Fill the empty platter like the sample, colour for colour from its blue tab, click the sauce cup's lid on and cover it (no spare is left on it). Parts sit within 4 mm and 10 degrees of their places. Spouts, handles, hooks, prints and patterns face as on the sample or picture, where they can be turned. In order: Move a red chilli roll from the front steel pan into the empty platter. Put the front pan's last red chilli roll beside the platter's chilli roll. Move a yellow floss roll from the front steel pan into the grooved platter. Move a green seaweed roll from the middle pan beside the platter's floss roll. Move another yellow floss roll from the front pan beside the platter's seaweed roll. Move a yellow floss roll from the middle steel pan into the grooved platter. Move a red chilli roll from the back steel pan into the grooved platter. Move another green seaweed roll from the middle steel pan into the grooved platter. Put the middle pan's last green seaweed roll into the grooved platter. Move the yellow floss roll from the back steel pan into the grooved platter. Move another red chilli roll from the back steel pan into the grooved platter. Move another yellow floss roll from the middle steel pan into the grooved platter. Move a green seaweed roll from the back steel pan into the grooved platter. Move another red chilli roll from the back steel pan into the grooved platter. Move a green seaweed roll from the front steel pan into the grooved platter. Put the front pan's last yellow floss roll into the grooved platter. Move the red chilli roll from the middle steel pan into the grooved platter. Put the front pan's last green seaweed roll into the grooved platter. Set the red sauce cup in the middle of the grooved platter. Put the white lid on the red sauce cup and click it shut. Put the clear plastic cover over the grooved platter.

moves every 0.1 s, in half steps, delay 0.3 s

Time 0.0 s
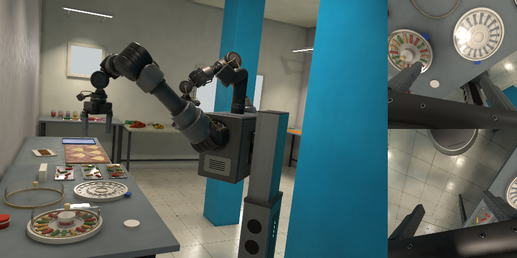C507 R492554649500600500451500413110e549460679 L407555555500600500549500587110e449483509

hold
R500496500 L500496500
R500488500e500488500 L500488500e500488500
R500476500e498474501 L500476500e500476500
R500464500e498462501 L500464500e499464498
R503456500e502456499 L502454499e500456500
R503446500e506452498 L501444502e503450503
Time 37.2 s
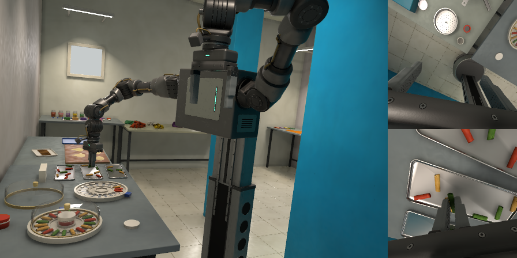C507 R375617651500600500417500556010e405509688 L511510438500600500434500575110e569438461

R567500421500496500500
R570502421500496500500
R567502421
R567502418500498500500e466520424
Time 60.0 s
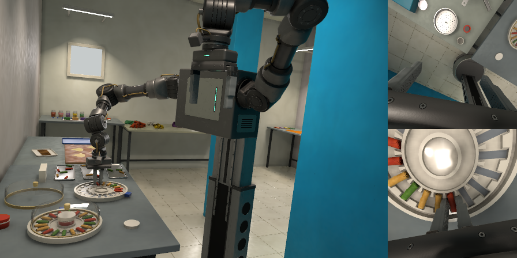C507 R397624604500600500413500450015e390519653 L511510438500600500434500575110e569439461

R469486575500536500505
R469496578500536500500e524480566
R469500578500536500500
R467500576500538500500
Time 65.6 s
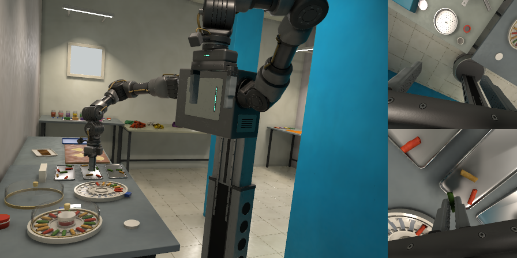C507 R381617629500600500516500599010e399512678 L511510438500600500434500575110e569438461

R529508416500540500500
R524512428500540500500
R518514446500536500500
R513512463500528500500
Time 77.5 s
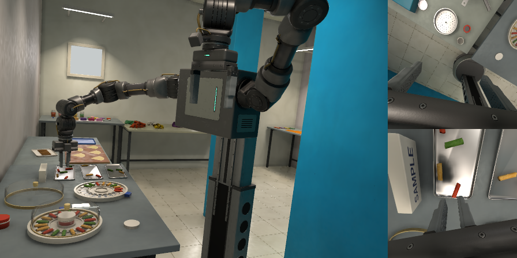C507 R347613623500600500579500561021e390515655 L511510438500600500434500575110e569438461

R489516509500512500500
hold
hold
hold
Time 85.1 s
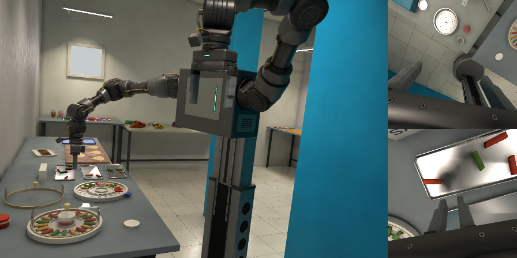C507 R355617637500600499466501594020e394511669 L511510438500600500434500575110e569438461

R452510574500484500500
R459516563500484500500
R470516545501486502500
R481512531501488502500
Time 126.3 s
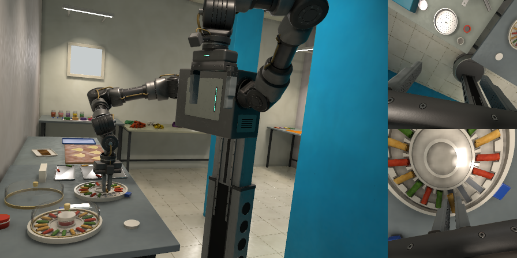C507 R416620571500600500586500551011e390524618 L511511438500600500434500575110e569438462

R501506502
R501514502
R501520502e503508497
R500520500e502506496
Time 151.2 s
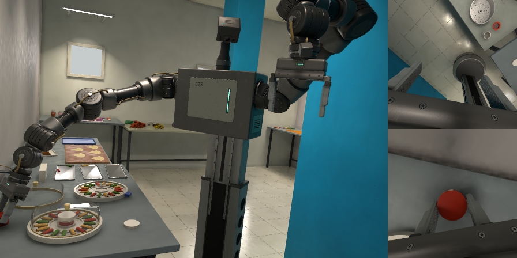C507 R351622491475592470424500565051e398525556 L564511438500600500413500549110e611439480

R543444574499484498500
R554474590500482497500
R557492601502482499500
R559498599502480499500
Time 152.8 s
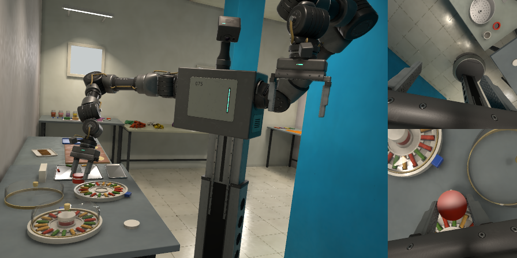C507 R391604560489592462403499526051e379506634 L564511438500600500413500549110e611438479

R542546569500480500500
R528552550500482500500
R518546532500484500500
R512532518500486500500
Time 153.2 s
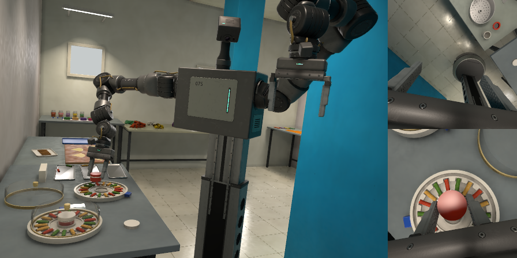C507 R403609580495592462401500513051e386505652 L564510439500600500413500549110e611438479

R506516508
R503504503
hold
hold
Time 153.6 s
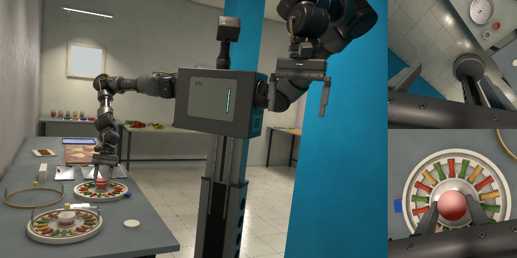C507 R406617586499592461400500501051e386507653 L564511438500600500413500549110e611438479

R500508500
R498514501
R500516503
R501512502
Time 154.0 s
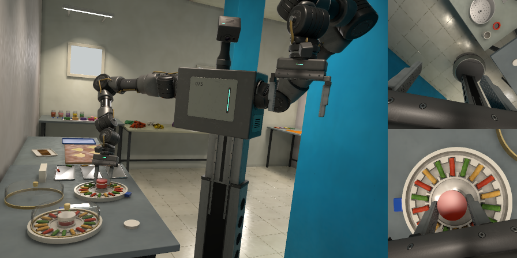C507 R406618586499592461400500501051e386507653 L564511438500600500413500549110e611438479

R502510499
R500508500
R500506500
R500504500500498500509
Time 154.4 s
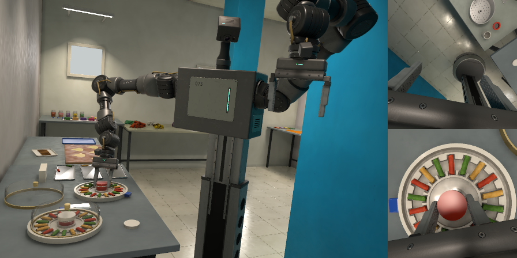C507 R406621586499592461400500501051e385508650 L564511438500600500413500549110e611438479

hold
hold
hold
R500496500
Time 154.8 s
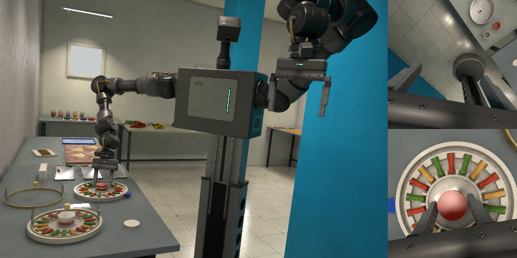C507 R406622586500592461400500500060e385509649 L564511438500600500413500549110e611438479

R500486500
R500474497
R508462485
R521458469
R538470445504500499500
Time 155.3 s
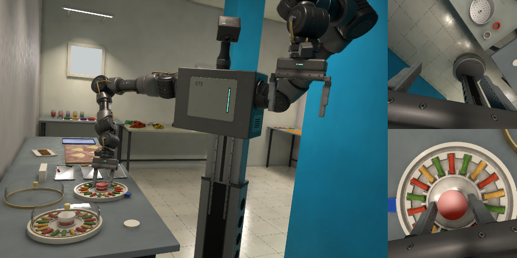C507 R406621586500592461400500500060e385509650 L564511438500600500413500549110e611438479

R551488424509500498513e468534415
R556498414510500500500e466544377
R558502416513502500500
R555500413513500500500
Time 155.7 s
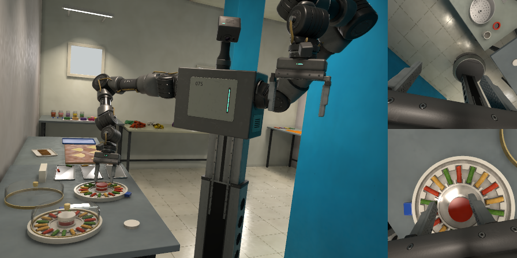C507 R409614582500592461400500501060e384508649 L564510439500600500413500549110e611438479

R558500416513500500500
R558500416514500501500
R556500417514502501500
R558500416513502500500e542494325
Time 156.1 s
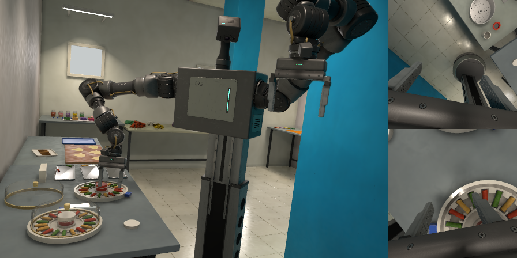C507 R421613564500595468400500501073e378516620 L564511438500600500413500549110e611438479

R558500416514500499500
R556500417516500500500
R559502417513500500500
R559504417513500500500
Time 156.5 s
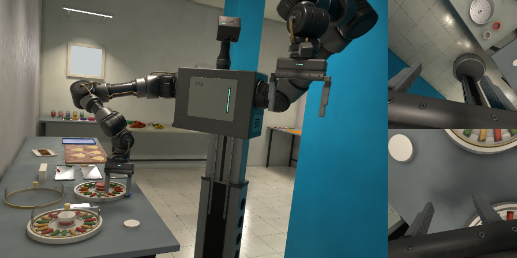C507 R433614547500597478400500501073e383518582 L564511438500600500413500549110e611438479

R556510420513500500500
R548520429513500500500
R539528444513500500500
R529526460510500500500
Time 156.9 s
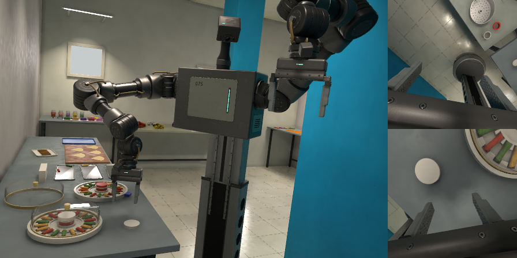C507 R447614527500599488400500501073e396517555 L564511438500600500413500549110e611438480

R518520475507500499500
R508512488
hold
R498500501500500500500
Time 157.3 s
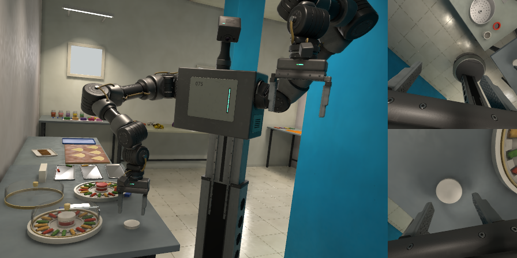C507 R455618515500600497400500501073e409520542 L564511438500600500413500549110e611438480

hold
R500502500
R499518498
R497534500501500502500e510516497
R497534500
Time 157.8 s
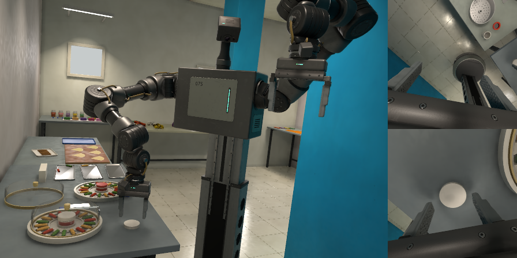C507 R456621513501600500400501501073e411521541 L564511438500600500413500549110e611438479

R500524500
R500516500
R500510500
hold
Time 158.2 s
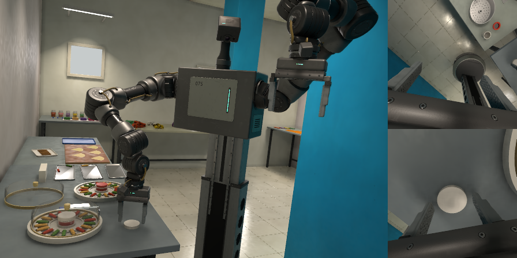C507 R456626513500600500400500501073e413524540 L564510438500600500413500549110e611438479

R500502500
R500500500500500500460
R500500500500500500460
R500500500500500500460
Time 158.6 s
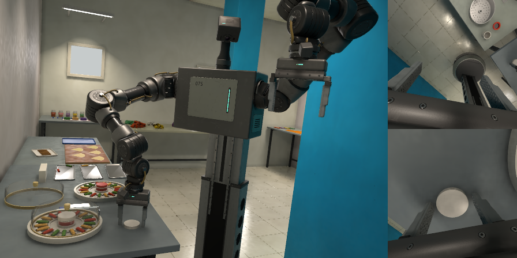C507 R456628513500600500400500501073e413525540 L564511438500600500413500549110e611438479

R500500500500500500460
R501500502500500500490
R498500501500500500490
R498498501500500500490
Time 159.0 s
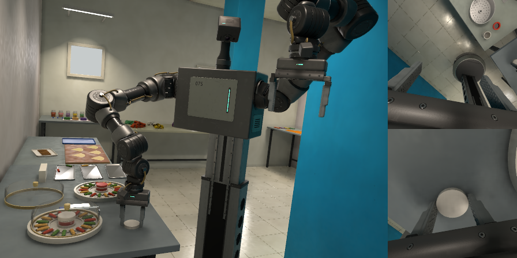C507 R456628513500600500400500501056e413525540 L564511438500600500413500549110e611438479

R500488500
R500474500
R498454504
R493440511
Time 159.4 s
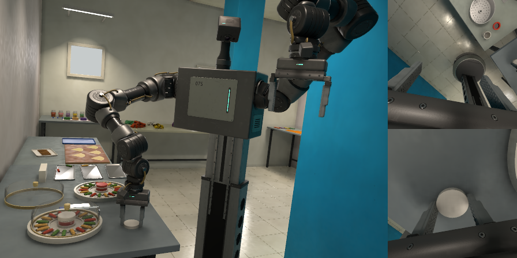C507 R456628513500600501400500501056e413525540 L564511438500600500413500549110e611438479

R478442536499500498500
R457452564497500500500
R445472584497500500500
R440490591497500500500
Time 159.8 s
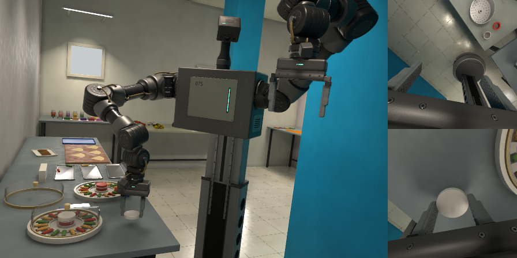C507 R455618514500600500400500501056e411520541 L564511438500600500413500549110e611438479

R440500591497500500500e434494586
R440500591496500501500e439494592
R442500590496500501500e439494602
R440500591497500500500e444498617
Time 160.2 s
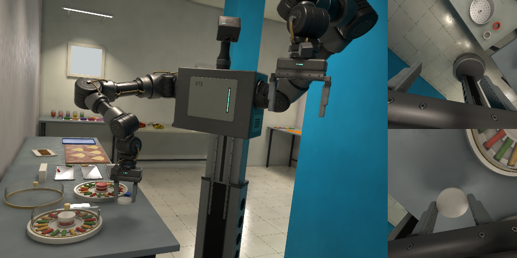C507 R444613532500600497400500501056e397515554 L564510438500600500413500549110e611438479

R440500591496500498500e454496626
R440500591494500499500
R442500590
R442500590496500501500
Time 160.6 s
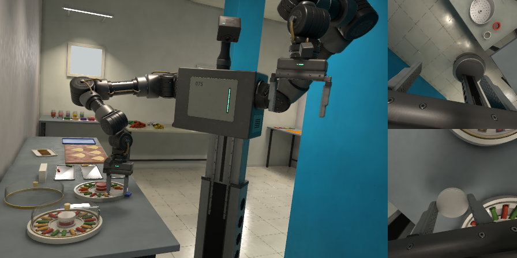C507 R433613548500600495400500501056e384514576 L564511438500600500413500549110e611438480

R443500591496500501500
R442500590494500499500
R447504580494500499500
R455506565
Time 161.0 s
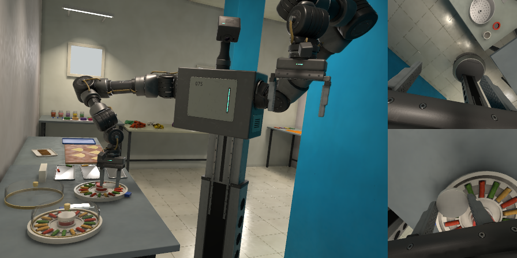C507 R419613569500600491400500501056e377513606 L564511438500600500413500549110e611438479

R467506548496500501500
R479504531
R492502515
hold
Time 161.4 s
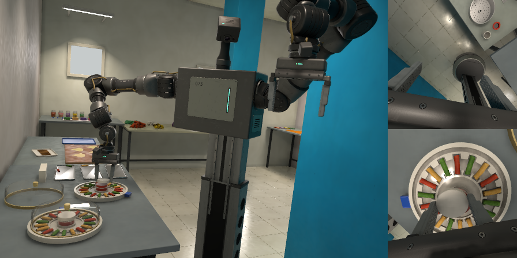C507 R408614585500599487400500501056e380509635 L564510439500600500413500549110e611438479

R500500500
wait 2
R500506500
R500510500
R502512499
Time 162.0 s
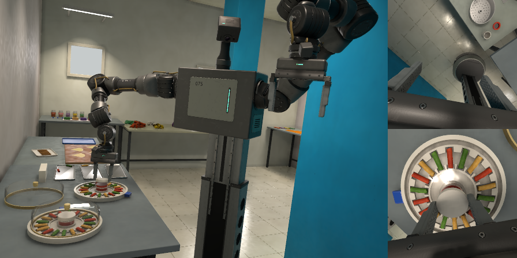C507 R406614588500599486400500501056e382508642 L564511438500600500413500549110e611438479

R500510497
R501508494
R501504492
R501504492507500499500
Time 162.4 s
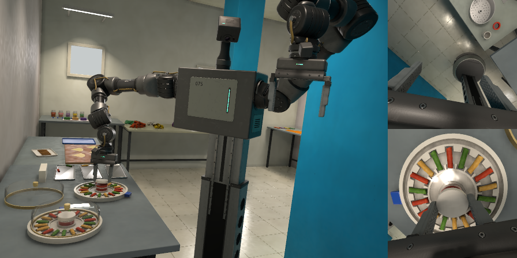C507 R406616588500599486400500501056e382509641 L564511438500600500413500549110e611438479

R499506496514500499500
R499506498518500500500e486504439
R500506500518500500500
R500504503513500500500
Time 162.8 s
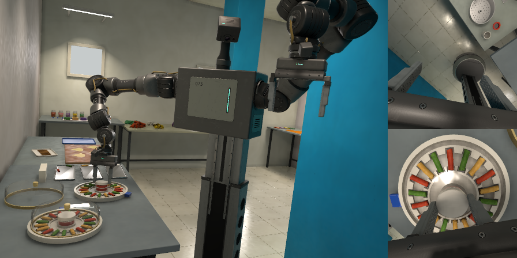C507 R406617587500599488400500501056e381510638 L564510438500600500413500549110e611438479

R501504504
hold
R500500503
hold
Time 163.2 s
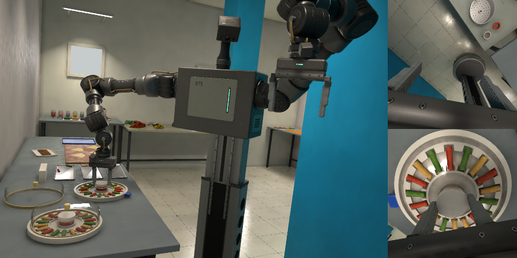C507 R406619586500600500400500501056e378511627 L564511438500600500413500549110e611438479

hold
R500500500500500500510
R500500500500500500507
hold
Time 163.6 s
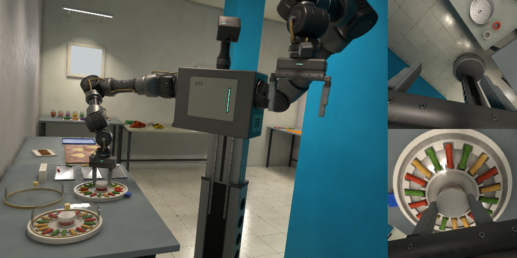C507 R406619587500600500400500501056e378511627 L564510438500600500413500549110e611438479

hold
R500498500
R500486500
R500476500
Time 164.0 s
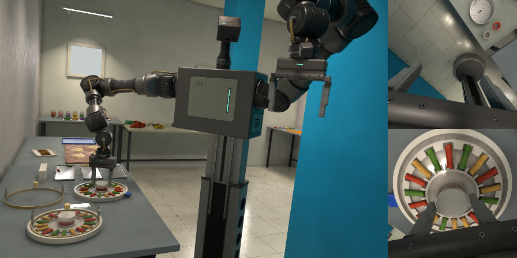C507 R406619587500600500400500501063e378511627 L564511438500600500413500549110e611438479

R502480499
hold
hold
R498500501500500500463
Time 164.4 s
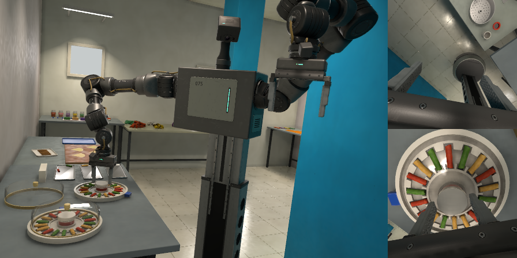C507 R406616587500600500400500501063e378510629 L564511438500600500413500549110e611438479

hold
hold
hold
hold
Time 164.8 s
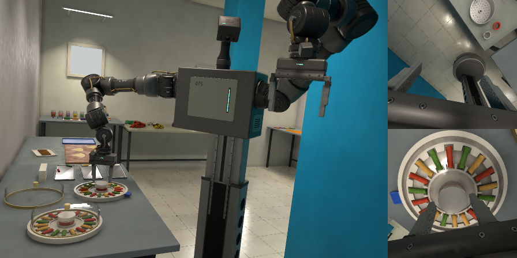C507 R406615587500600500400500501060e378509629 L564511438500600500413500549110e611438479

hold
R500502500
R501506502
R501512502
R501516502
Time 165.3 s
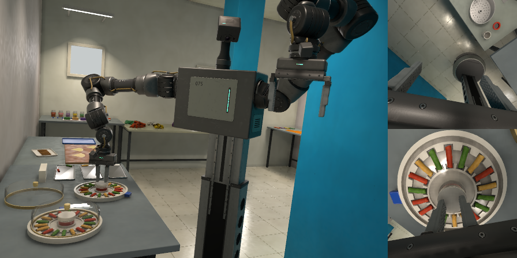C507 R406615587500600500400500501026e378509629 L564511438500600500413500549110e611438479

R500516500
R500520500
R500526500
R500528500
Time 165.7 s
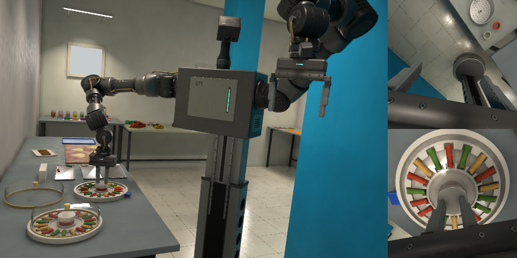C507 R406617587500600500400500501026e378510629 L564510438500600500413500549110e611438479

R500532500
hold
hold
R498516501
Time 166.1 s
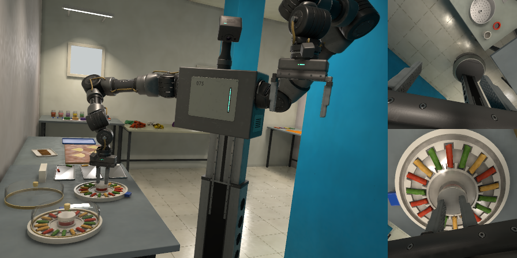C507 R406617587499600500400499501026e378510628 L565511438500600500413500549110e611438479

R498500501
R500486500
R496470498
R487454490501504502500
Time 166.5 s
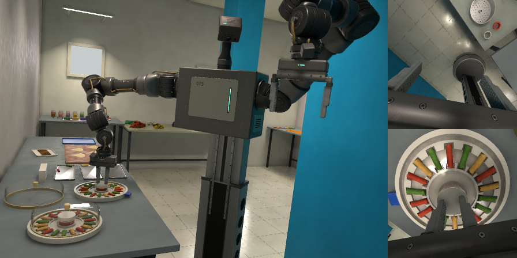C507 R406617587499600500400499501026e378511628 L565511438500600500413500549110e611438479

R472448482503508500500
R446462469503510500500
R423480457504512499510e494480471
R412494451504512499500
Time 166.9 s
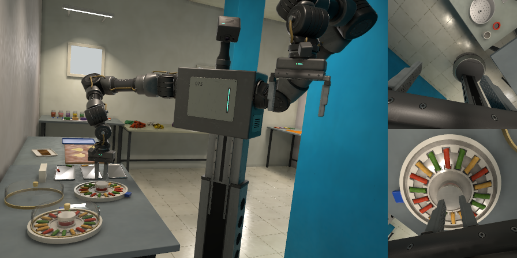C507 R404610586500600500400500503026e379508630 L564510438500600500413500549110e611438480

R411498449506512501500
R414500452506514501500
R416498452506514501500
R416498452503512500500
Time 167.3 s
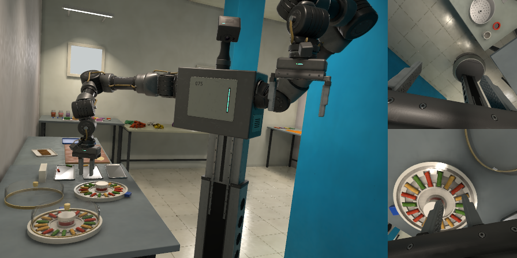C507 R388606577501600503401501511036e378504626 L564510438500600500413500549110e611438479

R412500451503512500500
R411502452506512501500
R414502452506512501500
R423500457503514500500
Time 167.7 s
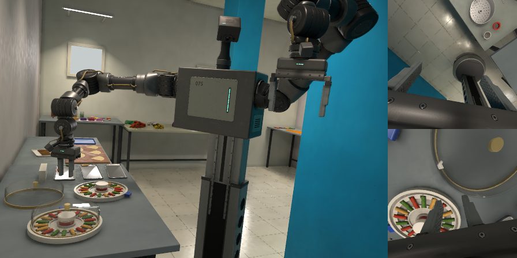C507 R373606568502600506402501520036e376504615 L564510438500600500413500549110e611438479

R433498462503514500500
R449498472504512502500
R466500481504508502500
R482500491
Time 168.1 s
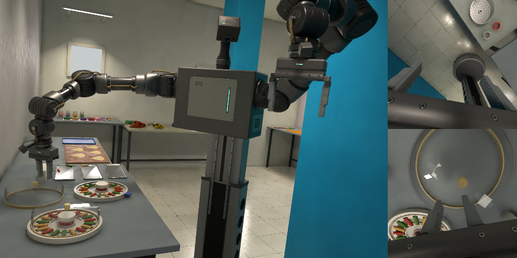C507 R353606557504599509405501530036e377506598 L564511438500600500413500549110e611438479

R493500498500502500500
hold
hold
R501516504
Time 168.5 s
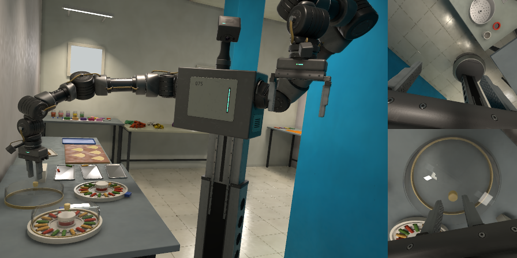C507 R347606554504599511406500535036e380508587 L564511438500600500413500549110e611438479

R502530506
R501532504
R498524501
R500518500
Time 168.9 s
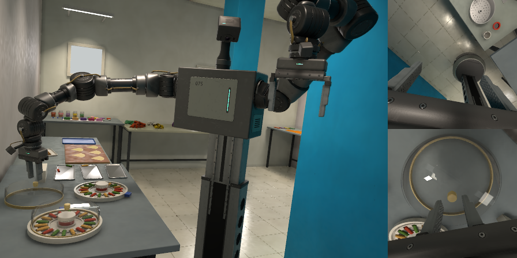C507 R347608554504599511406500535036e380509587 L564510438500600500413500549110e611438479

R501514502
hold
R500502500
R500500500500500500464
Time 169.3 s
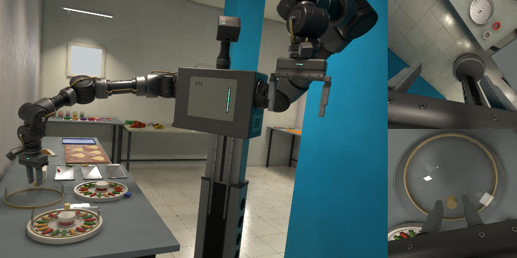C507 R347613555505599511406500535036e381513586 L564511438500600500413500549110e611438479

hold
hold
hold
hold
